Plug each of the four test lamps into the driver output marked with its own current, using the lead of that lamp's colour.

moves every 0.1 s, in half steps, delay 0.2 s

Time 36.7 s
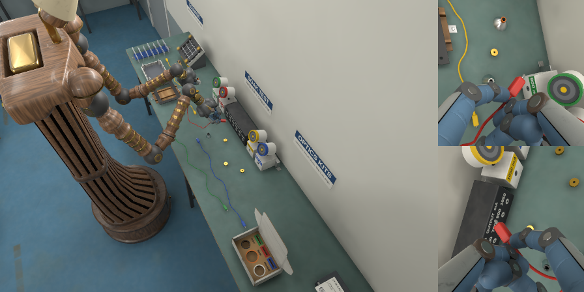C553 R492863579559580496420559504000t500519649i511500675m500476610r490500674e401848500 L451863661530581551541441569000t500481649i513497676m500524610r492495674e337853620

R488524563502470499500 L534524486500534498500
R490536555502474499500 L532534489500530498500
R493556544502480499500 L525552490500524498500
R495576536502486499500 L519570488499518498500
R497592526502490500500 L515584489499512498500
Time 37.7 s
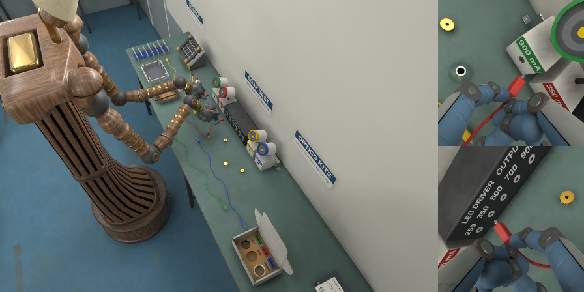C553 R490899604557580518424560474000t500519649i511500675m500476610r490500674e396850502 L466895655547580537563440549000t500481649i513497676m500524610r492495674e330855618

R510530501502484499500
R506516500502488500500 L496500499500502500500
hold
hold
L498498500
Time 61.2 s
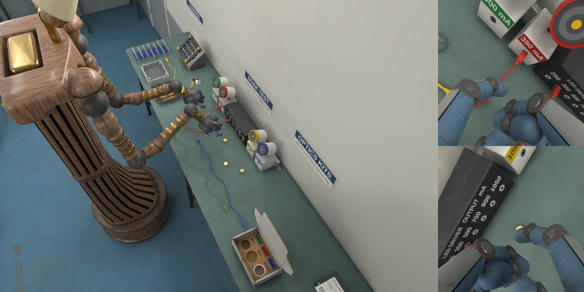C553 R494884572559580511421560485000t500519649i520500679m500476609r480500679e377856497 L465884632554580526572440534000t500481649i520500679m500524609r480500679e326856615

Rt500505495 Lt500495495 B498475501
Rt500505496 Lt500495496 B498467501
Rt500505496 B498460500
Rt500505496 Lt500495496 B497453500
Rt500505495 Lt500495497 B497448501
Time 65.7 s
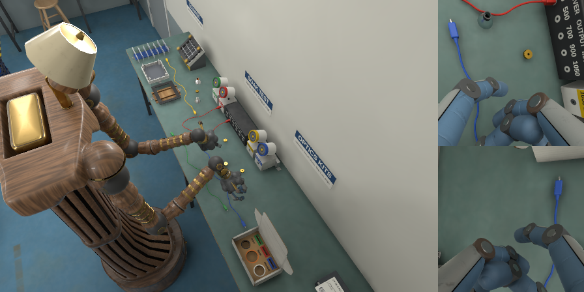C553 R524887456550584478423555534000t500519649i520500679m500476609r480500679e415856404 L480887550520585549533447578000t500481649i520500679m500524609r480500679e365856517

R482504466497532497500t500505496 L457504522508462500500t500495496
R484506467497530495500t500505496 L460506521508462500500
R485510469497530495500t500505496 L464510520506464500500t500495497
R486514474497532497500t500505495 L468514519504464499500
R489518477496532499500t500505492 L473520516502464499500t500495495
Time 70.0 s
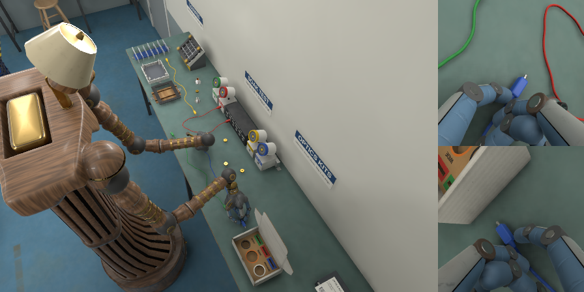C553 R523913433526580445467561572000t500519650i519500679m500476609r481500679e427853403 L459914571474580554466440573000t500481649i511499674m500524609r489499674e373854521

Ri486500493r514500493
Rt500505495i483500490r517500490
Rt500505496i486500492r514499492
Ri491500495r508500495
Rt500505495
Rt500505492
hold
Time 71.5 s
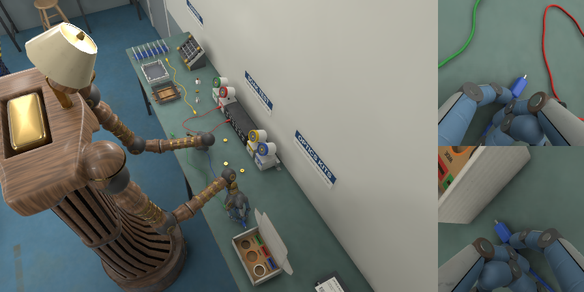C553 R524912433526580445466560572000t500519650i510500675m500475609r489500675e427853403 L459913571474580554466440573000t500481649i511499674m500525609r489498674e373854521

R494434515500488500500 L503432495498514500500
R493418519502482500500 L505418495498522500500
R492406523502476500500 L505408495498528500500
R491400527500472500500 L505402495500534500500
R492400531498470500500 L508400494502536500500
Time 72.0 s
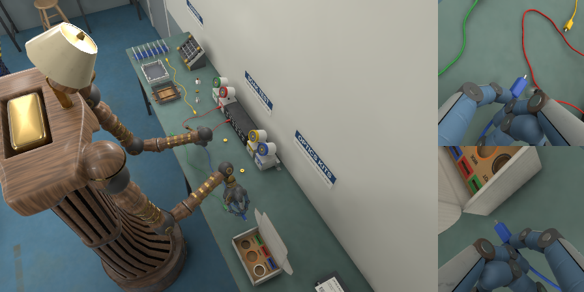C553 R523894438533581451456559568000t500519649i510500675m500476609r489500675e424854403 L461894569484581556478442579000t500481649i511499674m500524609r489498674e370855520

R494404532498470500500e527492490 L509404496502534500500
R498418539498470500500 L514418503502534500500
R502436548498470500500 L518434509501536502500
R503456561500470502500 L522454518500536502500
R505470569501470502500 L525470523498536500500
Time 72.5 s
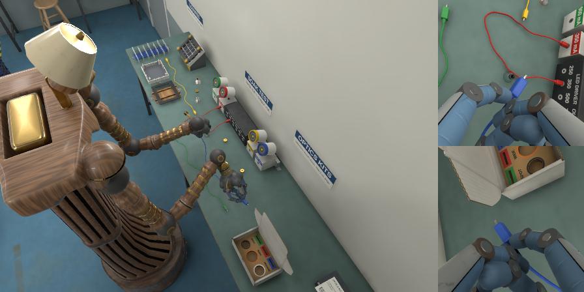C553 R522870449546580461439560552000t500519649i510500675m500476609r489500675e429853401 L465870569504581558506442581000t500481649i511498674m500524609r489498674e368855520

R506478574502470500500 L525480525498536500500
R508482574500470500500 L524482527500536498500
R508484574500468500500 L526482527502538499500
R508484574500468498500 L526486527502538499500
R509490579502470499500 L530492528503536497500
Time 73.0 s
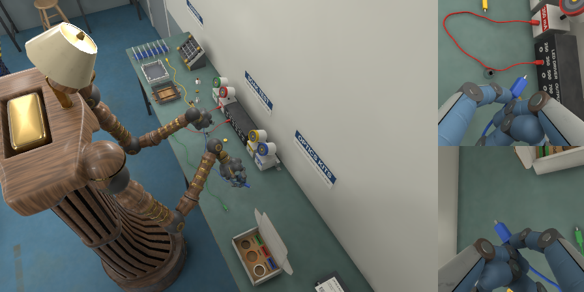C553 R525864469554581475426559532000t500519649i510500675m500476609r489500675e440849403 L474864576523582553534442574000t500481650i510499674m500525609r489498674e367855522

R508500582502470499500 L531500531501536496500
R511512587500468498500 L533510531500536498500
R512520592500468498500 L534520536500536498500
R512528592502470500500 L535528534500534498500
R511532585502472500500 L533532531500532498500
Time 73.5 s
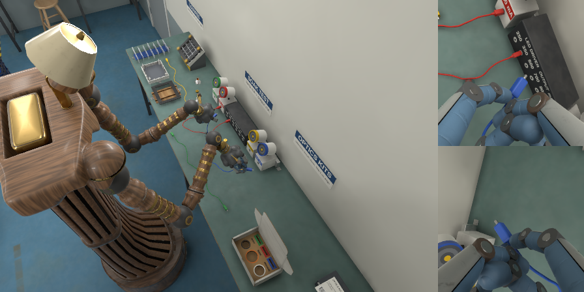C553 R529865493559580491421560510000t500519649i510500675m500476609r489500675e449844408 L484866585540581543557441558000t500481649i510499674m500524609r489498674e367855526

R509536568502474499500 L528536528501528496500
R506540549504478499500 L521538522499524496500
R504536526504484499500 L513536514499516498500
R502530509502488499500 L509530506500510498500e496498517
R501530502502490500500 L505528503500508498500e489498528
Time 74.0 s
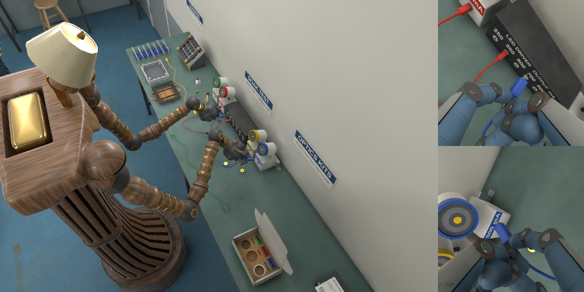C553 R531875511560580504420560493000t500519649i510500675m500476609r489500675e453841412 L492876591550580532568441543000t500481649i510499674m500525609r489498674e367854529

R503532505502490500500 L504530507500506500500e488496532
R502534507502490500500 L507534506500506500500e489494534
R500534506500490500500 L507536506500508500500e487494536
R503538505500490500500 L506538508500510500500e486494538
R504542507500488498500 L509540506499510498500e488494540
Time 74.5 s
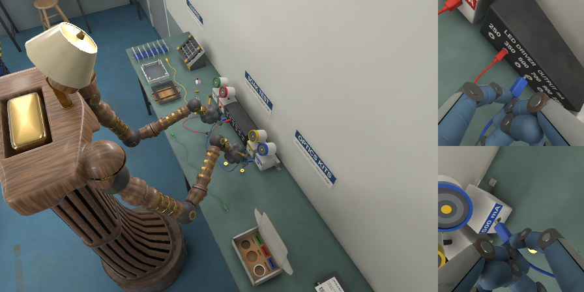C553 R532886513559580511421560485000t500519649i510500675m500476609r489500675e451842410 L495886593553580528571440537000t500481649i510499674m500524609r489498674e363854536

R504544507502486500500 L509544504499508498500e490492539
R504542507502486500500 L509544506500508500500e495490538
R509542506500486500500 L509542504500506500500e502490532
R511542507500484500500 L513540505500504500500e507490531
R515536506502482499500 L515538506e510486535
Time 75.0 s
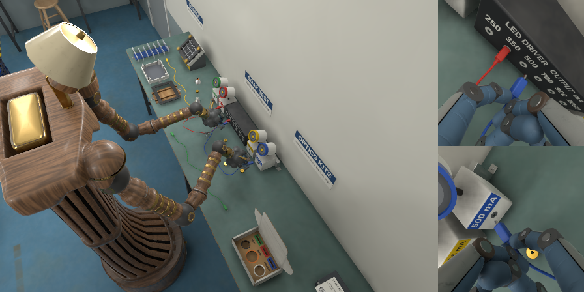C553 R534897516557580517424560476000t500519649i510500675m500476609r489500675e450843409 L498897595555580525573440532000t500481649i510499674m500524609r489498674e360852545

R514532503502482499500 L513532505500498500500e511484540
R510524501502486500500 L509522504e510486534
R506514501502490500500 L508512502500498500500e508488525
L502504499e506492516
R499500498500498500500 Le504494509
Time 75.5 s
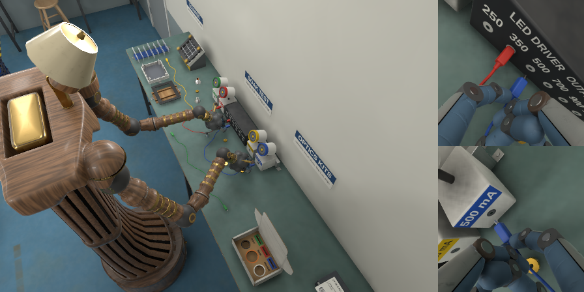C553 R538906518555580526428560466000t500519649i510500675m500476609r489500675e451843407 L501906597554580525573440533000t500481649i510498674m500524609r489498674e362849553

L498498500
hold
hold
hold
hold
L499496496
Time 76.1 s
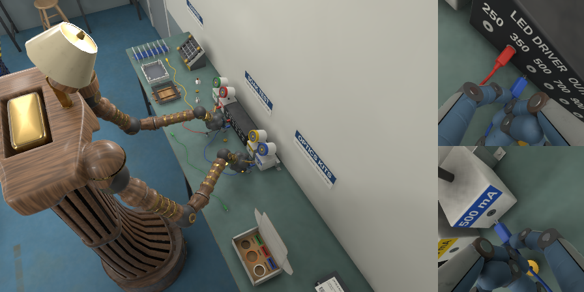C553 R538906518554580526428560465000t500519649i510500675m500476609r489500675e451842407 L502906597554580525573440533000t500481649i510498674m500524609r489498674e362848553

hold
L499498498
hold
hold
R504498501 L504496501499500498500
R510496502 L508496502499498498500e508488525
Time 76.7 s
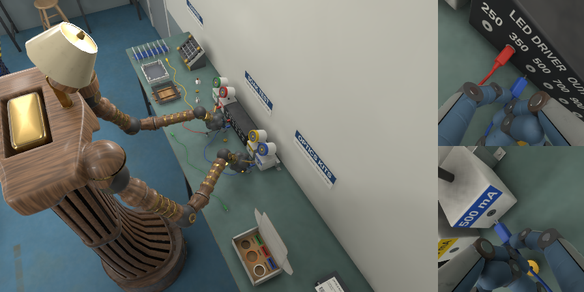C553 R538906518554580526428560465000t500519649i510500675m500476609r489500675e451842407 L502906597554580525573440533000t500481649i510498674m500524609r489498674e362848553

R512496503500502500500 L509496504e511484532
R512498503 L507498504e511486530
R510498502 L508498502
R508498502 L507498504
R508498502 L507496504
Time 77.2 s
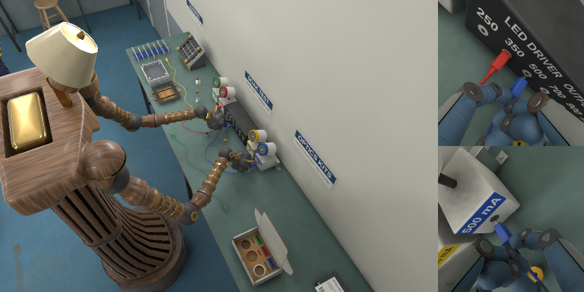C553 R541906519554580526428560466000t500519649i510500675m500476609r489500675e454841409 L505906598554580525572440534000t500481649i510498674m500524609r489498674e363846558

R510498502 L510496502
R510496502 L510496502
R510498502 L509498504
R508498502 L507498504t500495496
Rt500505495 L505498503500498498500t500495497
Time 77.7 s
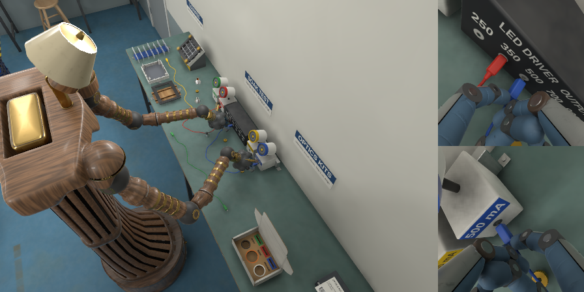C553 R543906520554580526428560466000t500519649i510503675m500476609r489503675e456839410 L506905599554580525573440534000t500481649i510495674m500525609r489495674e366845561

Lt500495496
R504500499t500505496 L504498501t500494492
L504498501
R506498500t500505496 L506498501
R510498501 L509496504
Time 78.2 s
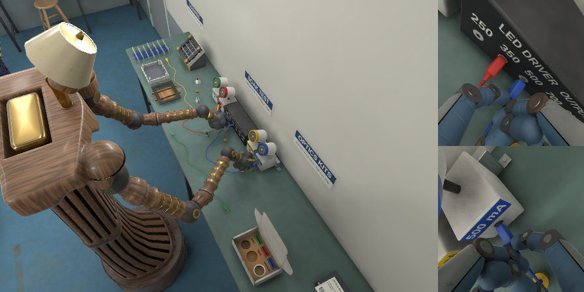C553 R543906520554580526428560466000t500519651i510504675m500476609r489503675e456839410 L507906599554580526572440535000t500481649i510495674m500524609r489495674e366844560

R514498503 L513496507
R516498504 L516496508
R516500504 L518498509
R516500504 L518498511t500495496
R515500506 L518498511t500495497
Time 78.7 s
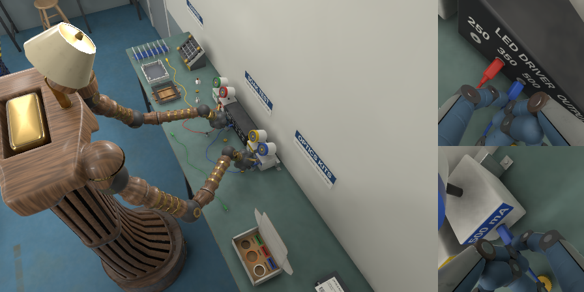C553 R545905521554580526427560466000t500519651i510506675m500476609r489505675e458838411 L508905600554580525572440535000t500481649i510491674m500525608r489491674e368843562

R515500506t500505493 L515500508
Rt500505494 L515500506
R514502503t500505495 Lt500495492
L513500505
R514502503t500505496
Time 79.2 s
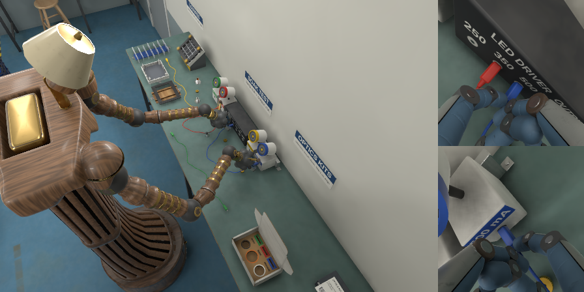C553 R545905521554580525427560466000t500519651i511507675m500476609r490507674e459837412 L509905600554580525572440535000t500481651i511489674m500524609r489489673e369842563

Rt500505495
R512502503 L511500505
R508502502 L505502503
R502504499 L500502500
R497504497 L495504497
R493502496 L491502496
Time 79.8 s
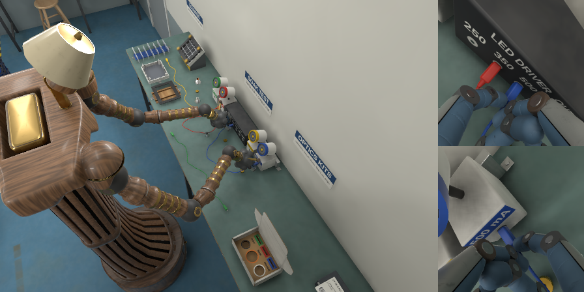C553 R545905521554580525427560466000t500519652i511507675m500477609r489507674e458838412 L509905600554580525572440535000t500481649i511491674m500525609r489491674e369843563

R493502496 L491502496
R493500496t500505494 L493500494t500495496
Ri491499495r508499495 L495498497t500494494i491501495r509501495
Rt500505495 L497498497t500494493i491499494
Rt500505496 Lt500495493
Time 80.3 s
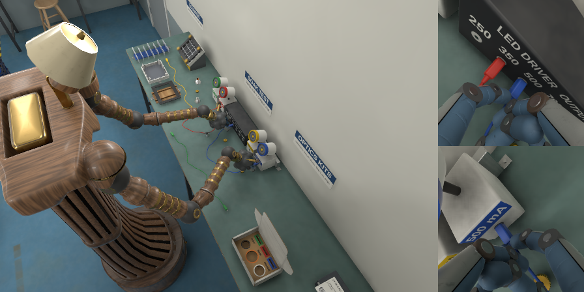C553 R544906520554580526428560466000t500519652i510501675m500476609r489501675e456839410 L507906599555580526572440535000t500481649i511498674m500524609r489498674e366845560

Rt500505495
Rt500506492 Lt500495495
hold
R497498497
hold
hold
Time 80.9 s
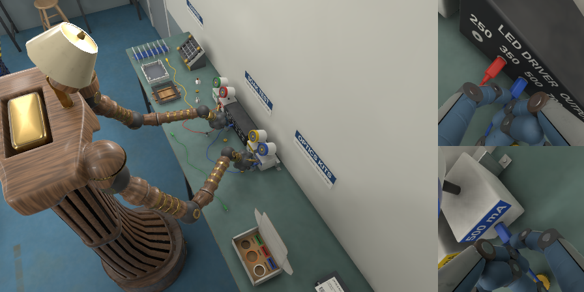C553 R544906520555580526428560466000t500519650i510501675m500476609r489500675e456839410 L507906599555580526572440535000t500481650i510498674m500525608r489498675e366845560

Lt500495497i502500500r501500498
Li508500500r492500500
Lt500495496
Lt500494492i508500500r492500500
Lt500495492i507501503r494501502
Li503501504r498501504
Lt500495494i499502502r502501502
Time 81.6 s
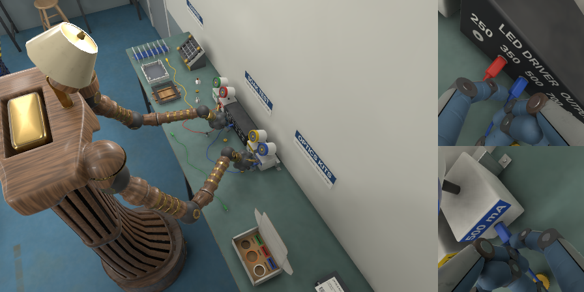C553 R544906520555580526428560466000t500519650i510500675m500476609r489500675e456839410 L507906599555580526572440535000t500481649i520498675m500524609r480499675e366845560

Li498501502r502501502
R497498497 Lt500495495r501501501
Lt500495496r499501502
hold
Lt500495496
Rt500505495i508500501r492500501 Lt500496496
Lt500495495
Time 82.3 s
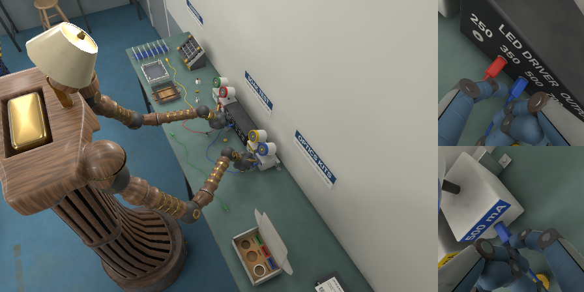C553 R543906520555580526428560466000t500519650i510500675m500476609r489500675e456839410 L507906599555580526572440535000t500481651i519500678m500524609r480500679e366845560

Rt500504496i508500501r492500501 Lt500494492
Rt500504496i509500501r490500502
Rt500505495i504500501r496500502
Rt500506492i502500502r499500503 Lt500495494
Ri499500502r502500502
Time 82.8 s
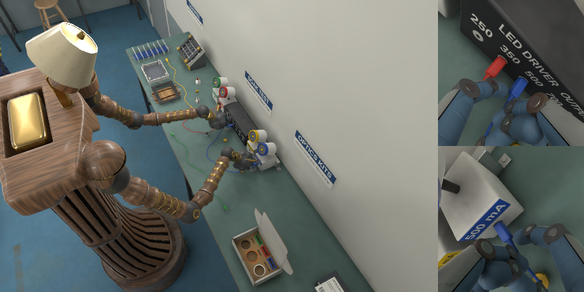C553 R543906520554580526428560466000t500518651i521500676m500476609r478500676e456839410 L507906599555580526572440535000t500481649i519500678m500524609r480500679e366845560

Lt500495495
Ri499500501
Lt500495496
Rt500505495 Lt500495496
Lt500496497
Rt500505496r500500501 Lt500495495
Lt500494492
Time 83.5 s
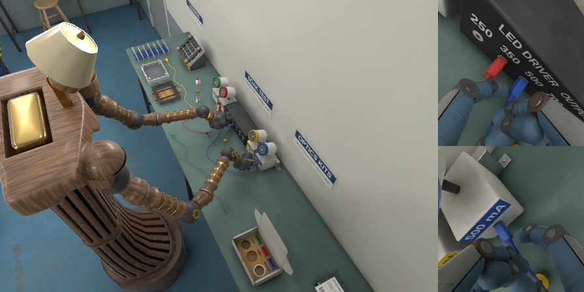C553 R543906520554580526428560466000t500519650i520500679m500476609r480500678e456839410 L507906599555580526572440535000t500481652i519500678m500524609r480500679e366845560

Rt500504496
Rt500505495
R500498498t500505492
hold
hold
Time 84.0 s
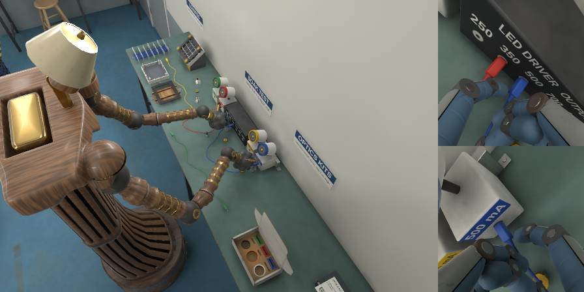C553 R543906520554580526428560466000t500519650i520500679m500476609r480500679e456839410 L507906599555580526572440535000t500481649i519500678m500524609r480500679e366845560

Rt500505494 Lt500495495
Rt500505495 Lt500496496
R497496497 L497494497
R495490497t500505496 L495490497t500495497
R491482496 L491482496t500495496
R485470492t500505496 L487470493t500494492
R478460488t500504496 L478458488t500495492e484500506
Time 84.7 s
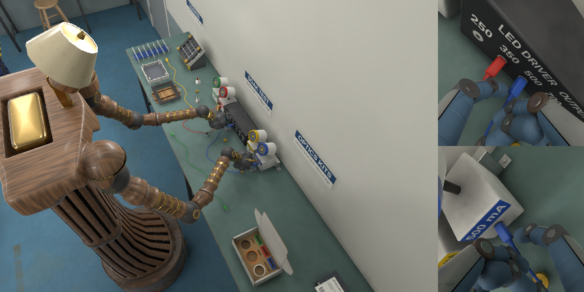C553 R543905520554580526428560466000t500519650i520500679m500476609r480500679e455840409 L506905599555580526572440535000t500482652i519500678m500524609r480500679e365845560

R467452483t500505495 L467452483t500495492e471496517
R454450478t500505492 L454450478e460492529
R445450474 L443450471e448488541
R441454471t500505493 L439454470t500495495e445482546
R445460474 L441462473t500495496e453488529
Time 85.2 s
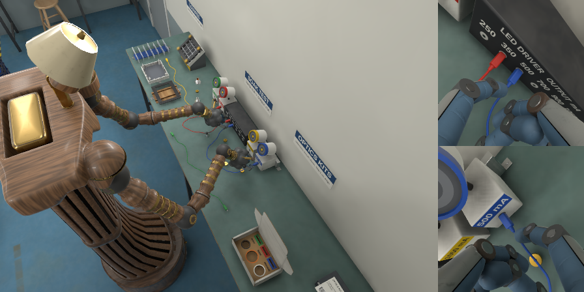C553 R533891515555580526428561466000t500519649i520500679m500476609r480500679e448844403 L496891594555579526571439534000t500481649i519500678m500524609r480500679e354845564

R458470479 L454470478e466496512
R471482484t500505495 L471480484t500495496e482494514
R486490490t500505495 L486490490t500496496e494490517
R495496497t500505496 L493498494t500495495
Rt500505496 Lt500495492
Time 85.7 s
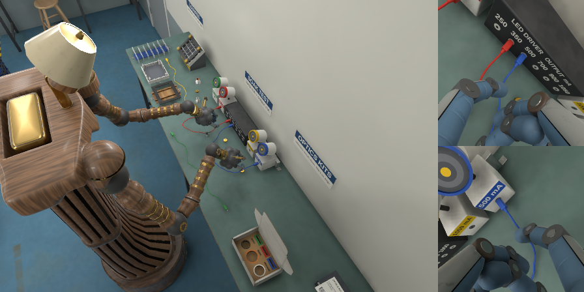C553 R523884510555580526428561466000t500519649i520500679m500476609r480500679e440848400 L486884590555579526571439535000t500481651i519500678m500524609r480500679e344844568

Rt500505496 Lt500494492
L499496498
Rt500505492 Lt500495494
Lt500495495
Rt500505493 B500503500
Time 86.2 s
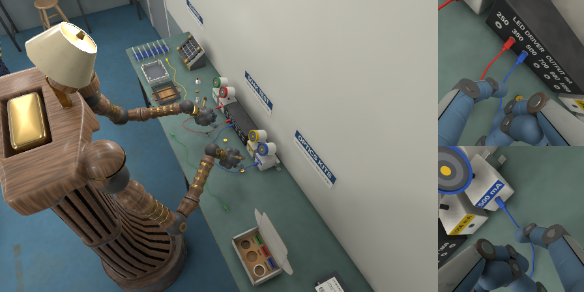C553 R523884510555580526428560466000t500519650i520500679m500476609r480500679e440848400 L486884589555580526572440535000t500481649i519500678m500524609r480500679e344843568

Lt500495496 B500507500
B500513500
Rt500505495 Lt500495496 B500518500
Rt500505495 Lt500496496 B500524500
Rt500505496 Lt500495495 B500529500
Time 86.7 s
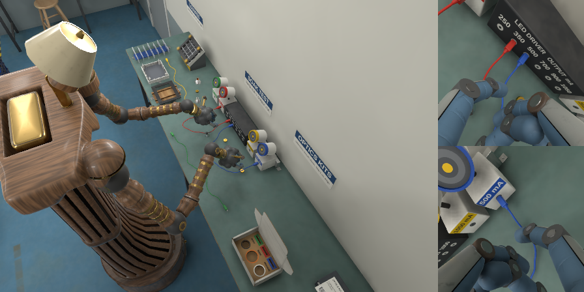C553 R521884514554580526428560466000t500519649i520500679m500476609r480500679e438848404 L484884593554580526572440535000t500481651i519500678m500524609r480500679e342843572

Rt500505496 Lt500495492 B500533500
Rt500505496 Lt500494492 B500537500
Rt500505495 B500541500
Rt500505492 Lt500495494 B500546499
B499549499
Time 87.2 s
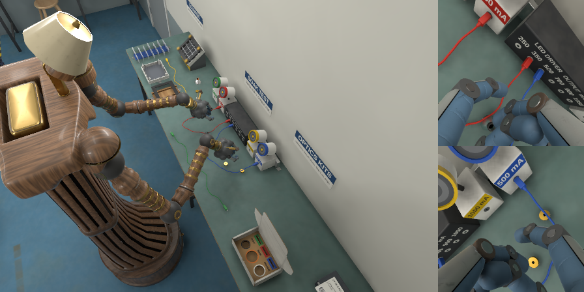C553 R513884530554580526428560466000t500519651i520500679m500476609r480500679e430848422 L476884609555580526572440535000t500481649i519500678m500524609r480500679e333843590

Rt500505493 Lt500495495 B499553500
B500556500
Lt500495496 B500559500
Rt500505495 Lt500495496 B500561500
Rt500505495 Lt500496497 B499563500
